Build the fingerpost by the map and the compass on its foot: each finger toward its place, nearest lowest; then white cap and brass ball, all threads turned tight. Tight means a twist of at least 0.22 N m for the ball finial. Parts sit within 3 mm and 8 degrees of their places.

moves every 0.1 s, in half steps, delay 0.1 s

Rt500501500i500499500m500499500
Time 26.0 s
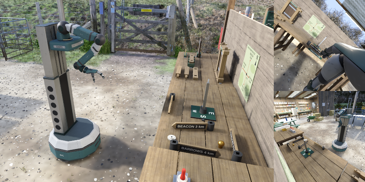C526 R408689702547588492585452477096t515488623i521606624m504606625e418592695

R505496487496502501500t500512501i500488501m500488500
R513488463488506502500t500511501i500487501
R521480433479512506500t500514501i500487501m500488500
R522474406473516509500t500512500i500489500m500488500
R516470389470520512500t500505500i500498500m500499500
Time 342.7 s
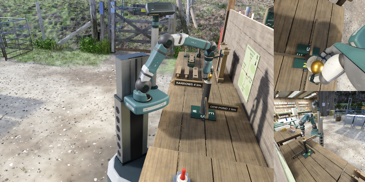C526 R641644619540580545447560440048t516515625i521578625m504578626e548572592

R512500500500388500500i500499500
R511500502500384500500i500499500
R511498504500384498500m500499500
R509500506502386498500
R508500509500386500500
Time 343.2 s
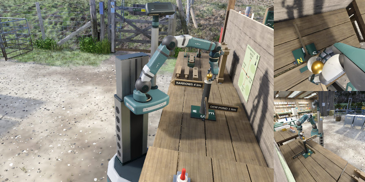C526 R642644620483580558523560423047t516516625i521578626m504578625e553575591

R506500509500384500500
R504500511500384500500
R500500512500386500500
R498500513500384500500
R496500511500384500500
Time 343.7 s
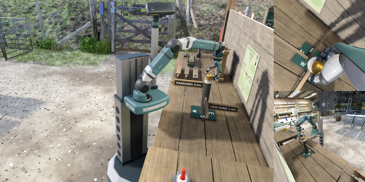C526 R641644621441580515577560480047t516516625i521578626m504577625e561580593

R494500509500384500500
R491500508500386500500
R491498508500386500500
R489498506500384500500
R488500502500384500500
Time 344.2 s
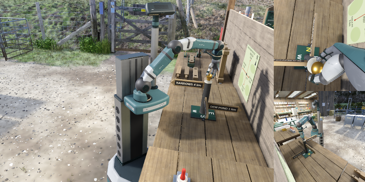C526 R640644621458580457556560557047t516516625i521578626m504577625e564583597

R488500500500386500500
R487500498500386500500
R487500496500384500500
R488498492500384500500
R492498491500386500500
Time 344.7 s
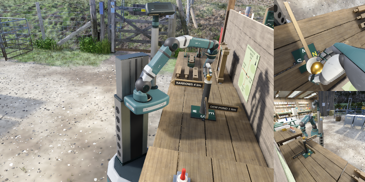C526 R639644620516580442479560577047t516516625i521578626m504577625e558579599

R494500491500386500500
R496500489500386500500
R495500487500384500500
R500498488500388500500
R500498492500410500500
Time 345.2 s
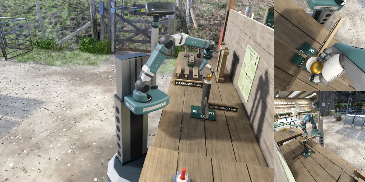C526 R640644619559580484423561522047t516516625i521578626m504577625e550573595

R501500494500438502500
R502500498500468502500
hold
R500500500500498500500
hold
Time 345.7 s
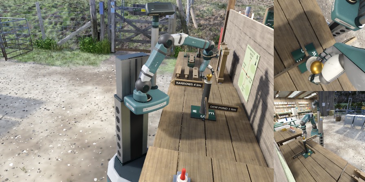C526 R640644619560580507421560490047t516516625i521578626m504577625e548572594

hold
Rt499506500i500494500m500495500
hold
Ri500494500m500495500
Rt500505500i500495500m500495500
Rt501506499i500496499m500499499
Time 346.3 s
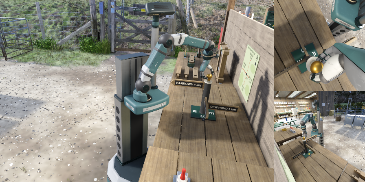C526 R640644619560580507421560490036t515520625i521571626m504571626e548572594

Rt501512497i499492498m500498499
R500500500500504500500t501513497m500498499
R498500502500524500500t501513497i499492498m500496499
R497500505500548500500t501511498
R497500507500578500500t501512497i500492498
R498498511500602500500t501512498
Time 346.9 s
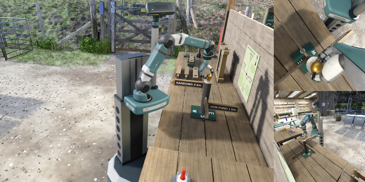C526 R640644619559580493420560509033t514522624i521570625m504570625e549573594

R500498512500614498500
R502498512500618498500t503514497i499492498m501496499
R504500511500618500500t503515497i499491498
R506500509500618500500
R507498507500618498500t503514497
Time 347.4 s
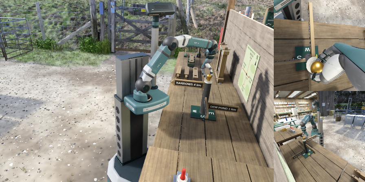C526 R640644620524580445467560573033t514522624i521569625m504570625e556577598

R509498504500618498500
R509498502500618500500i500493498
R510498500500618500500
R510500498500618500500
R507498495500618498500
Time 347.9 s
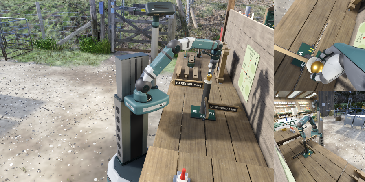C526 R640644621464580451547560564033t514522624i522569625m504571625e563583598

R507498493500618500500
R504500491500618500500
R504500491500618500500
R500500490500618500500t505514497i499492498m500495499
R498500488500618500500
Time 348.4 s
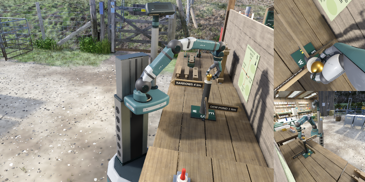C526 R641644621440580507579560490033t513522624i522569625m504571625e563582595

R496500489500618500500
R494498491500618500500
R492500491500618502500
R491500494500618502500t503515497i499490498
R487500496500618500500
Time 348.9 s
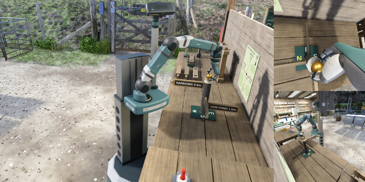C526 R642644620477580556530560426032t515523624i521570625m504571625e556576591

R487500498500618500500m501494499
R486500501500618500500t502514497
R486500503500618502500
R489500504500614500500t501513497i500490498m500494499
R491500506500590500500
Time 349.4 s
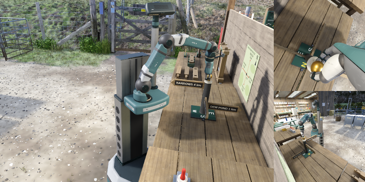C526 R641644619537580547450560437032t516523624i521570625m504571625e548572591

R493500505500562500500t500512497i499491498m500495499
R496500503500534500500
Ri499492499
Rt500512498
hold
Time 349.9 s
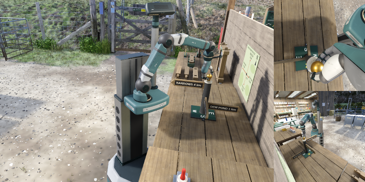C526 R640645619552580529430560461032t516523624i521570626m504571625e547571592

Rt500509498i499494498m500497499
R500500500500496500500t500503500i500498500m500499500
R500500500500494500500t500499500i500501500m500501500
R500500500500488500500t500497500i500503500m500504500
R502500500500482498500t500495500i500505500m500506500
R504500497500466498500t499494500i500507500m500506500
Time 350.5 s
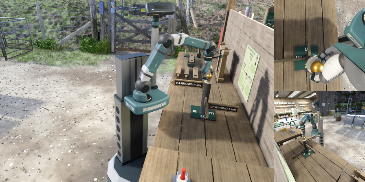C526 R640645619550580532433560457037t516520625i521572626m504573625e547572592

R503498495500448500500t499497500m500503500
R507498495500420500500i500503500
R512500498500398500500
R512502500500388500500i500499500m501500500
R513500502500384500500
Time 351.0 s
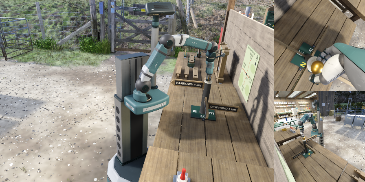C526 R641645619520580557473560425046t515516625i522578626m503577625e549572591

R511498504500384500500
R509500506500384500500
R508500509500386500500
R506500509502384498500
R504500509502384498500
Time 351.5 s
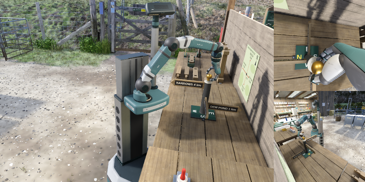C526 R642644620461580546551560439046t515516625i522577626m504577625e557577592

R500500512500384500500
R498500513500386500500
R496500513500386500500
R494498509500384500500
R491500508500384500500
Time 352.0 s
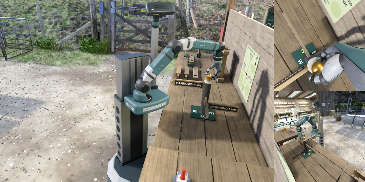C526 R641644621441580490579560513046t515516625i522577626m504577625e563582595

R489500508500384500500
R489500506500386500500
R488498502500386500500
R488498500500384500500
R487500498500384500500
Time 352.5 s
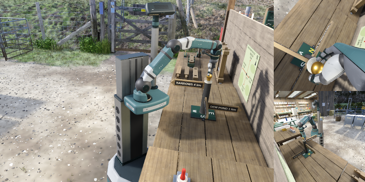C526 R640644621479580444528560575046t515516625i522577626m504577625e562582598

R487500496500386500500
R491500494500386500500
R492498491500386500500
R492500489500384500500
R494500489500384500500
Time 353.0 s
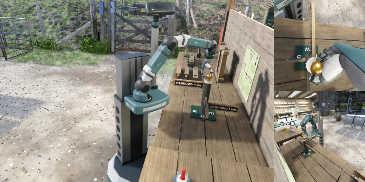C526 R639645620538580453450560562046t515516625i522577626m504577625e555577598

R498500488498384500500
R500500488498390502500
R500498490500412500500
R501498494500438500500
R502500498500466500500
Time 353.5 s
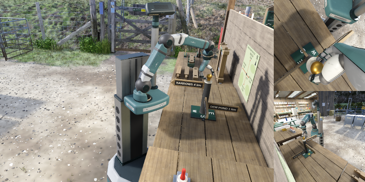C526 R640644619561580501420561498046t515516625i522577626m504577625e548572594

hold
R500500500
hold
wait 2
Rt500505500i500494500m500495500
hold
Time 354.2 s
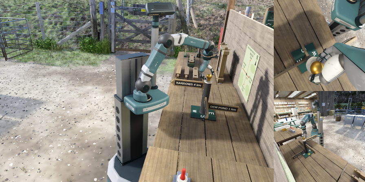C526 R640644619560580507421560491046t515516625i522577626m504577625e547572594

Rt500506500i500494500m500495500
Rt500505500i500496500m500495500
Rt500505499i499496499m500499500
Rt501512497i499491498m500498499
Rt501518495i499488496m500496498
Rt501516496i500490497
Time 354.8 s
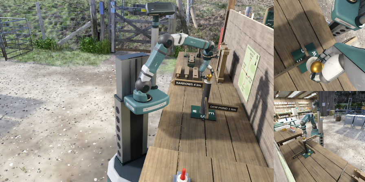C526 R640645619560580507421560491034t515522624i521570625m504571625e548572594

R498500500500512500500t501516497i500489498m500494499
R498498502500534500500t501517497
R497498507500562500500t502519496i499488498
R498500511500592500500t502518496i499489497
R500500512500610498500t502514496i499491497m500495498
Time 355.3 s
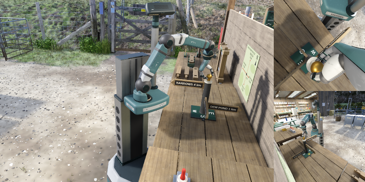C526 R640644619559580488421560516033t514522624i522569626m504571625e549573595

R502500512500616498500t502512498i499492498m500496499
R504500511500618498500t502510498i499494499m500497499
R506500511500618498500t502511498i499493499m500496499
R508500509500618498500t502512498
R509500506500618500500i500493498m500497499
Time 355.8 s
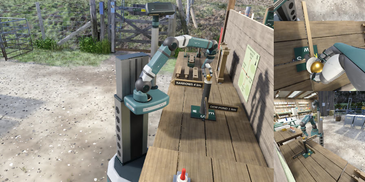C526 R640645620519580443475560576033t514521624i521569626m504571625e556578598

R511500502500618500500t503511498
R510500500500618498500
R510498498500618498500i500494499
R509498494500618500500t503513498
R509500492500618500500
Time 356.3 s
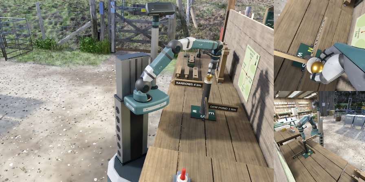C526 R640645621459580456554560559033t514521624i522569625m504571625e563583598

R506500491500618500500i499493498
R504500489500616500500
R502500489500618500500t503511498
R500500488500618500500t504510498i499494499
R496500489500618500500
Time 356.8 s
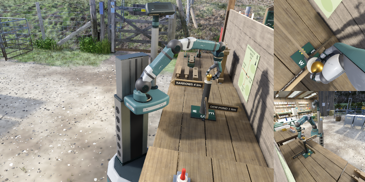C526 R641645621441580514578560482033t514522625i521569625m504571625e563581594

R494500489500618500500t504511498
R492500491500616500500t503511498i500493498
R490500492500618500500
R487500495500618502500
R485500497500618502500i499492498m501495499
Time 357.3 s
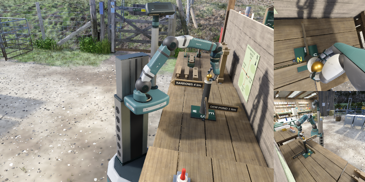C526 R642645620484580558523560423032t516523624i521569625m504572625e555575591

R485500499500618500500t500511497m500494499
R484500501500618500500i499491498
R485500505500618500500
R487500507500602500500t499512497i500490498
R489500508500578500500t499513497m501494499
